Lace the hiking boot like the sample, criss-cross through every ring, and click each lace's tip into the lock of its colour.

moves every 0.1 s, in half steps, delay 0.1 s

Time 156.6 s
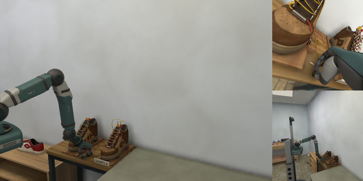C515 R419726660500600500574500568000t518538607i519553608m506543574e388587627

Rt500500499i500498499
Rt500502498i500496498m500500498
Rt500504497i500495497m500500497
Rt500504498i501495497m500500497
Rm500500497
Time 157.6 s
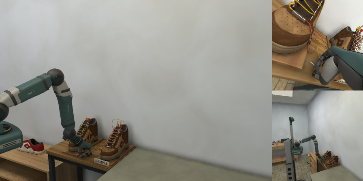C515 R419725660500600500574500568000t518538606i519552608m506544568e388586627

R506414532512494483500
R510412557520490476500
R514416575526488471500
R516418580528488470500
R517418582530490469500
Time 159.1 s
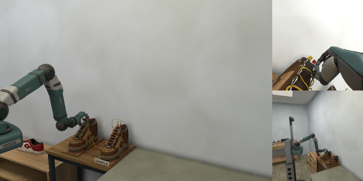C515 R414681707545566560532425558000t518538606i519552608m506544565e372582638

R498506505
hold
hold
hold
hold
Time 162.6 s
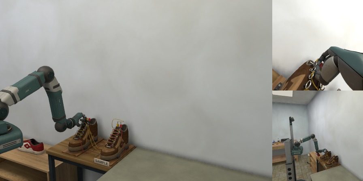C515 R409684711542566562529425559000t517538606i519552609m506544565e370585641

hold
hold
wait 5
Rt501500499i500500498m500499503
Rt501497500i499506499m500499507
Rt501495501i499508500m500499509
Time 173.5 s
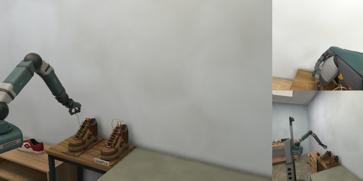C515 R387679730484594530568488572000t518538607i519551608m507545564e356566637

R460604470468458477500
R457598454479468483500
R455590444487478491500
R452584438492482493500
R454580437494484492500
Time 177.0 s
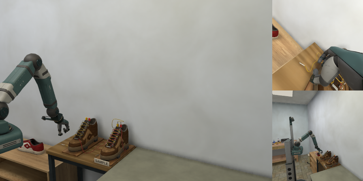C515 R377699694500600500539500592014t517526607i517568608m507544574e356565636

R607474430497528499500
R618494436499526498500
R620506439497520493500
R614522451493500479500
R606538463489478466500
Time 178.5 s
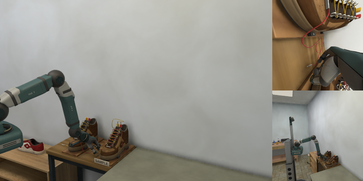C515 R438720668556582489518500598015t517526606i517568608m507544574e389589628

hold
hold
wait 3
R501510497
R503518497
R501520497
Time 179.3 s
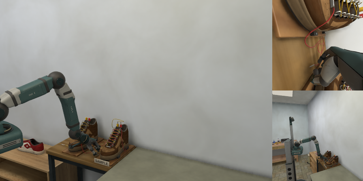C515 R438722668556582489518500598015t517526606i517568608m507544574e389591628

R500518500
R500512500
hold
hold
R499504498t501505500i501495500
R499506498
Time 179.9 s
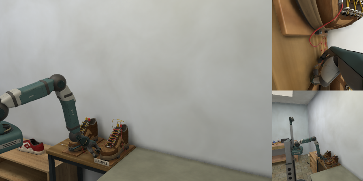C515 R438725667556582489519500598015t517526606i517567607m507544574e390594629

hold
R499506498i500496501
Ri500496501
Rt500498501i500496501
Rt500496500i500495500
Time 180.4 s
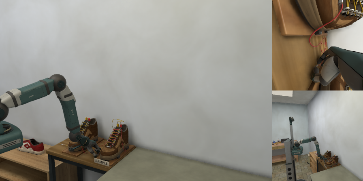C515 R438725668556582490519500598007t517531606i518562607m507544574e390594629

Ri501495500
hold
Ri500496501
Ri500496501
Ri500496501
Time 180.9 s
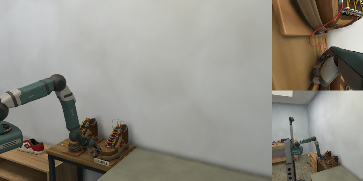C515 R438725668556582490519500598008t517527606i519558607m507544574e390594629

Ri500496500
Ri500496500
Ri500500501
Rt500503500i500499500m500500499
Rt501505499i501497499m500500497
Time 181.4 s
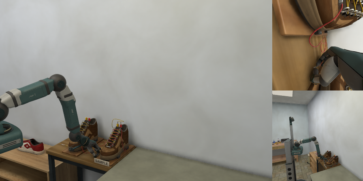C515 R438725668556582490519500598007t517527606i519554607m507544574e390594629

Rt501506498i501496498
Rt501505498i501495498m500500497
Rt500504499i500496499m500500497
Ri500496500m500500497
Rt500501500i500498501m500500497
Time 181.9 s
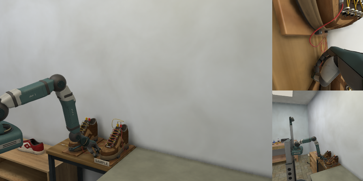C515 R438725668556582490519500598000t518534604i520550605m507544570e390595629

Rm500500497
R499504498501502502500
R498496495508516514500
R495488494517530528500
R493482494521536532500t500503499i500497499
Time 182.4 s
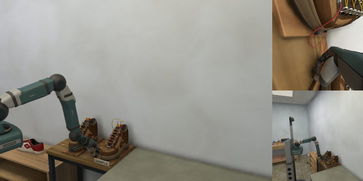C515 R438725667552585489523498597000t518534605i520550606m507544566e390594629

R490482493521538532500t500502500
R488486492521540532500
R486490489521540532500t500502500i501497499
R483496486518540531500i500499500
R482502484520540530500t500503499
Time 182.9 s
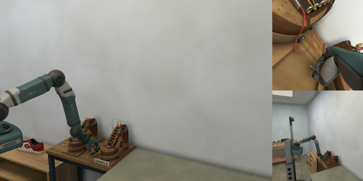C515 R434722665521598494557493582000t518536606i520548606m507544566e390587626

R480506485519540529500t500504499i500499499
R487506491511526519500t500504498m500501499
R496502495t500504498i500498498m500501498
R499500498500500500500t501504498i501497498m500501498
Rm500500498
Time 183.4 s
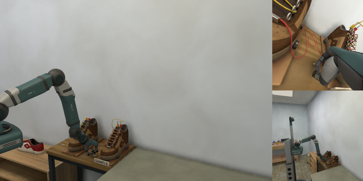C515 R429722663501600503578497562000t518537605i520549607m507545565e390586625

Rt500501500i500501500
R500500500t500500501m500499500
Rt500498501i499504501m500499504
Rt500497501i499508501m499500506
Rt500496501i498510501m499501508
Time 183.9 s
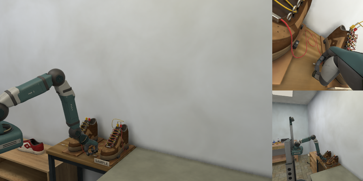C515 R429722663501600503578497563000t518537606i520550607m507544564e390586625

Rt500497500m499500506
Ri499504500m500500502
Rm500500502
Rm500500502
Rm500500502
Rm500499501
R502492499m500499501
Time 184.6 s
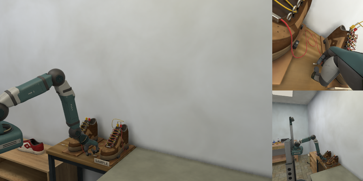C515 R429722663501600503578497563004t518533606i518561608m506544574e390586625

R503470497500502500500
R508450488500504500500
R518448477500506500500
R523460472500508500500
R516478482
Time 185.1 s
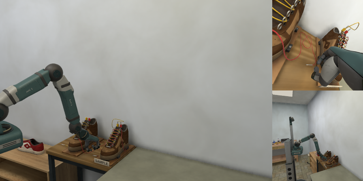C515 R432713659502600504580497560004t518533606i518561608m506543574e389578621

hold
hold
hold
hold
R500500524488476492500t500498500i500502500
R497502547476456485500
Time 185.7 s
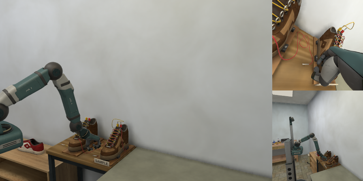C515 R433711658502600503581497559004t518533606i518561608m506543574e389576619

R497522541479462488500
R496542521488478492500
R497550508
R499544503
R501526502
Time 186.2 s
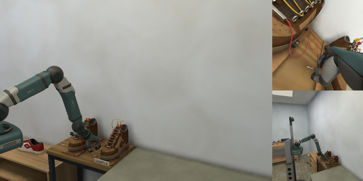C515 R433718665511599491562500578006t518532606i518562608m506543574e389583625

hold
R500500500
hold
hold
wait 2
R500508500
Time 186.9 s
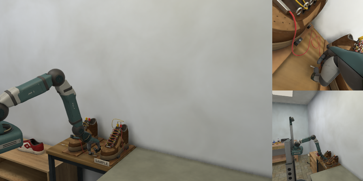C515 R433722665511599491563500578006t518532606i518562608m506543574e390586625

R500518500
R500522500
R500520500
hold
hold
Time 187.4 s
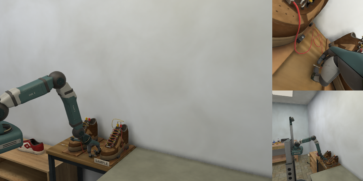C515 R433726665511599491563500578006t518532606i518562607m506543574e391590626

hold
R499504498t500505501i500496501
hold
Rt500504500i500496501
R499506498t500502500i501495501
hold
Rt500496500i501495501
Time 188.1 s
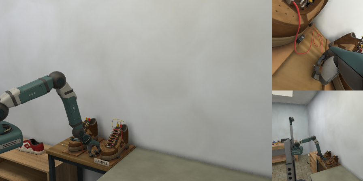C515 R433726665511599492563499578000t518536607i518558608m506543574e391590626

R497506497i500495500
Ri500495500
Rt500502499i500499499m500500499
Rt500505498i500499499m500500497
Rt500505498
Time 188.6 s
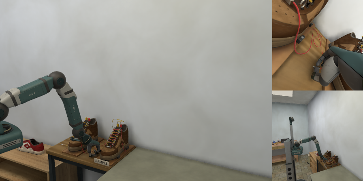C515 R433726665511599492563499578000t518533606i519552607m506543574e391590626

Rm500500497
Rt500502500i500499500m500500497
Rm500500497
R499502498501502502500i500498500m500500497
R495490494506514508500t500502499m500500497
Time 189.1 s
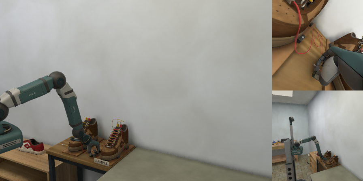C515 R433726665511599492563500578000t518537605i519552606m506543569e391590626

R489478490513526514500m500500497
R483482486516530515500t500503499
R477496482516530515500t500502500m500501499
R479508483512524512500m500501501
R483514488508516507500
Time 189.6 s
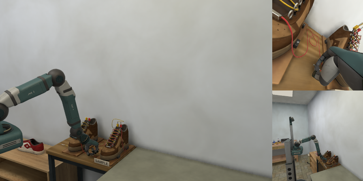C515 R429723663499600501578500563000t517537606i519552607m506544566e390586625

R490512493m500500502
R497504499501502502500
hold
hold
hold
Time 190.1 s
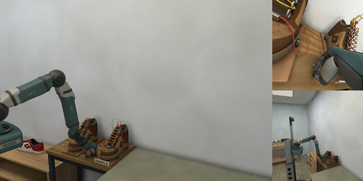C515 R426725661495600505582501557000t518537606i519552607m506544568e391587625

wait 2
Ri500499500
Rt500500499i500499500
Rt500498500i500502500
Rt500495500i499505499
Ri499507500m500500501
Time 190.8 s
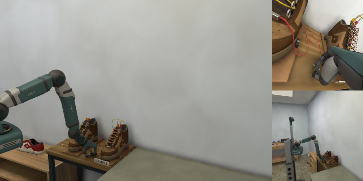C515 R426725661495600505582501557000t517537606i519552607m506544568e391587625

Rt500498500i499506500m500500502
Ri499504501m500500502
Rm500500502
Rm500500502
Rm500500502
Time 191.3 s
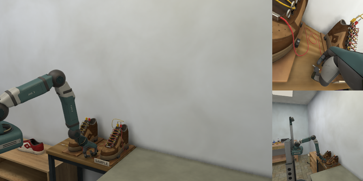C515 R426725661495600505582501557004t517533606i518560608m506544570e391587625

R503500497499498498500m500500502
R507500490496494495500m500500502
R509502487493492494500m500500502
R511504486493492494500m500500502
R508504490496492495500
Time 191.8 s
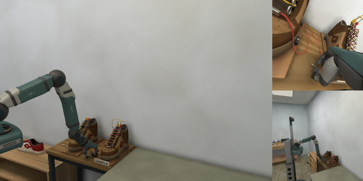C515 R428725660498600503580500560004t517533606i518560608m507544573e391587624

R504502494497496497500
hold
hold
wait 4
R499502503t500505500i500495500
hold
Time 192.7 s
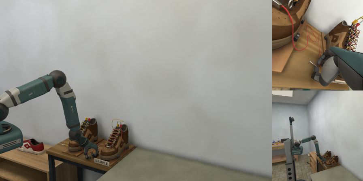C515 R429726658500600500578500563004t517533606i518560608m507544574e392588624

hold
R498502501500500500500i500495500
hold
Rt500501500i500495500
Rt500503500i500497500
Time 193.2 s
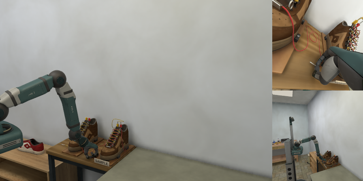C515 R429726659500600500578500563000t517538606i519553608m507544574e392588624

Rt500499500i500499500
Rt501501498i501498498m500500499
Rt501503498i501496498m500500497
Ri501496498
Rm500500497
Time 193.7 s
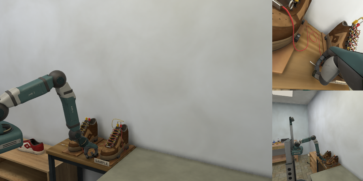C515 R429726659500600500578500563000t518538606i519552608m507544572e392588624

Rm500500497
Rm500500497
R500496500502502499500m500500497
R498462501511512500500
R497428503524524500500t500504498m500500497
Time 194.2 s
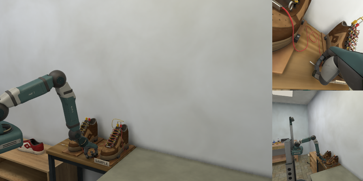C515 R428725659500600502579499561000t518538606i520552608m507544568e392588624

R492424512542536501500
R487438519556544503500
R487450524566546505500
R485456524571542507500
R483458525573538511500
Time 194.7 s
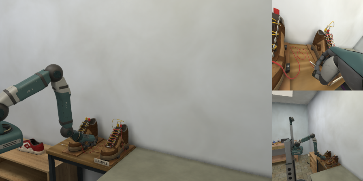C515 R426707664505589546595481524000t518539606i520552608m507544565e388579622

R484460527576532514500
R483462530578526517500
R478464530579520519500
R463470530574510519500
R444478532565502519500
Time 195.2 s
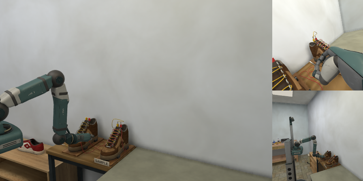C515 R421695673512541591599493490000t518539606i520552608m507544565e388589628

R430488534549492517500
R421496534534486511500
R418502533518484505500
R418508533505482506500
R416512538494482520500
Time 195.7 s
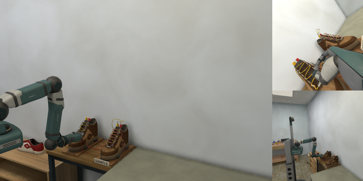C515 R401692682500510599600507499000t518539606i520552608m507544565e381599639

R415514540486482537500
R418518541477488556500
R420522541467496568500
R420522541457502570500
R419522545452506568500
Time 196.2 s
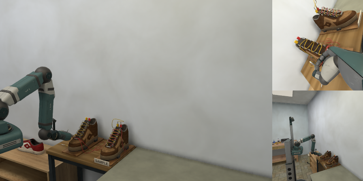C515 R379697692483524595586552503000t518539606i520552608m507544565e366587645

R426524560447512561500
R433526574443518554500
R441524588440524547500
R449522591438528539500
R463516574437534531500
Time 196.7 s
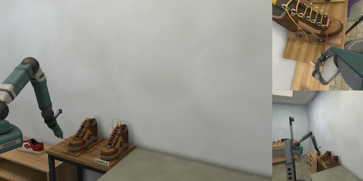C515 R361705711477557579546578458000t518539606i520552608m507544565e349573644

R485510544440536523500
R517498499447540515500
R546488462456542509500
R562484443459542507500
R563486441459542505500
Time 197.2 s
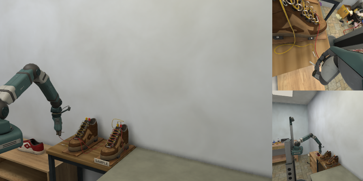C515 R364706713489585551510552415000t518539606i520552608m507544565e347583650

R562486443460542505500
R560484444462540504500
R555484442475532503500
R550484445487522501500
R545482445494518501500
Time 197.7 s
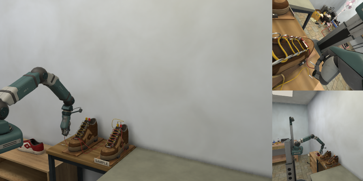C515 R381702697499597526477525406000t518539606i520552608m507544565e358588648

R545482449498516501500
R547492459500514500500
R548502474500512500500
R536512497498508501500
R522514514
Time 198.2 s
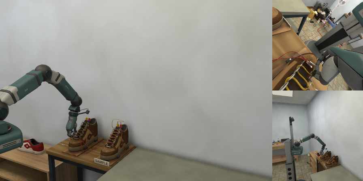C515 R394700686502597524465523409000t518539606i520552608m507544565e367583642

R509510516
hold
hold
hold
hold
R500500500
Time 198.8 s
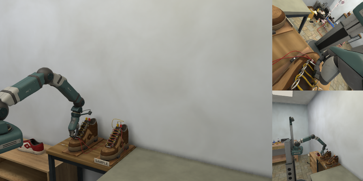C515 R396702688502597524464523409000t518539606i520552608m507544565e369588643

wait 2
R509502496500502500500
R519506494500504500500
R523508492500506500500
R522508495500506500500
R514504498
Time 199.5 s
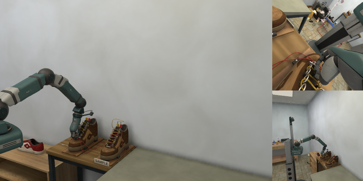C515 R400703687503597523462523410000t518539606i520552608m507544565e371589643

hold
hold
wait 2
R500500500
hold
hold
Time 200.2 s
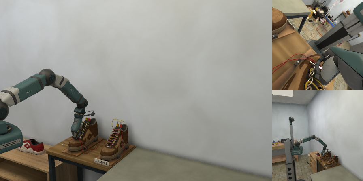C515 R401703687503597523460523411000t518539606i520552608m507544565e372590642

hold
R500500500
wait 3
Rm500501499
Rt500501499i500500499m500500502
Rt500497500i499505500m500500506
Rt500495501i499508500
Rt500495501i499508501m499500506
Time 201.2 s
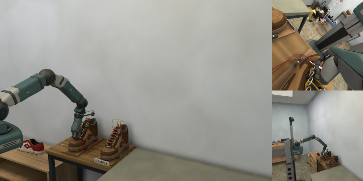C515 R401703687503597523460523411000t518538606i519553607m507544567e372589642

Ri499507501m500500502
Ri499506501m500500502
Rm500500502
Ri499502501
Ri500498500
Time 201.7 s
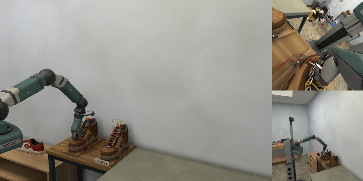C515 R401703687503597523460523411005t518534607i518563608m506544573e372589642

hold
R501500502i500497500
R502500504
Ri500499500
hold
